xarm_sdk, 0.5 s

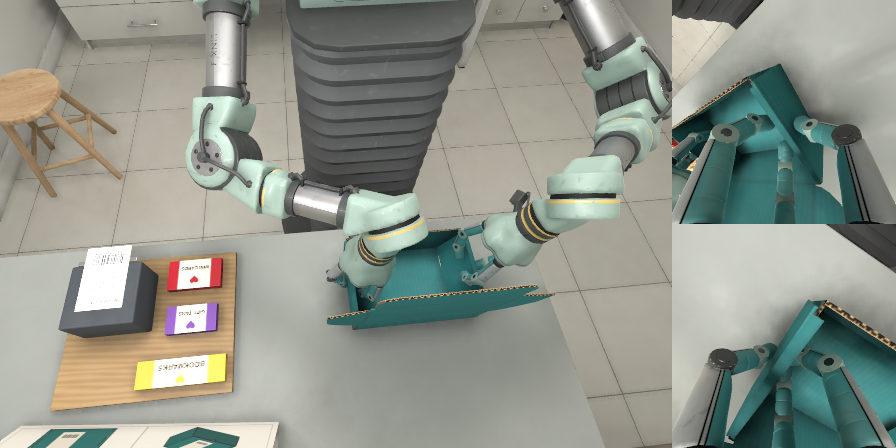R 487 -76 25, 1 -17 -98, -1 98 -17, 3, tips 0 -17 144, 3 3 142, -6 4 140. L 486 133 64, 0 -34 -94, 0 94 -34, 27, tips 0 22 147, 19 -9 147, -19 -9 146. Base. Camera 708 -138 697, -46 5 -89, 10 100 1
right.set_servo_cartesian([487.4, -76.3, 24.7, -169.9, 0.4, -179.6])
right.set_gripper_position(18)
right.move_thumb(0.0, -16.8, 144.5)
right.move_index(3.3, 3.5, 142.0)
right.move_middle(-6.0, 3.5, 140.4)
left.set_servo_cartesian([485.7, 132.8, 63.8, -160.4, 0.1, -179.7])
left.set_gripper_position(160)
left.move_thumb(0.0, 21.7, 147.2)
left.move_index(19.2, -8.8, 146.8)
left.move_middle(-19.3, -8.7, 146.5)
base.move(0.0, 0.0, 0.0)

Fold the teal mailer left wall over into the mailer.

right.set_servo_cartesian([486.2, -76.7, 15.4, -169.9, 0.0, -179.5])
right.set_gripper_position(152)
right.move_thumb(0.0, 11.9, 126.5)
right.move_index(-24.7, -14.5, 114.1)
right.move_middle(19.7, -11.3, 117.9)
left.set_servo_cartesian([487.0, 133.7, 36.2, -177.6, 0.0, -179.3])
left.set_gripper_position(42)
left.move_thumb(0.0, 19.5, 146.8)
left.move_index(10.1, -6.4, 147.4)
left.move_middle(-12.0, -6.5, 146.8)
base.move(0.1, 0.2, 0.0)
